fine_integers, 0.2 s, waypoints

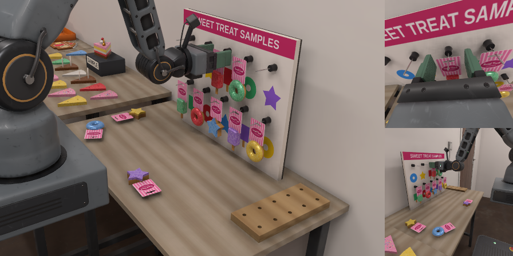R 594 120 280, 100 1 0, 1 -100 0, 62. Camera -63 -700 571, 52 73 -43, 82 -57 3
59354,12009,28038,-22181,-62,-22177,6190

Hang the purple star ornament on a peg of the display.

58850,12084,28029,-22182,-59,-22177,6190
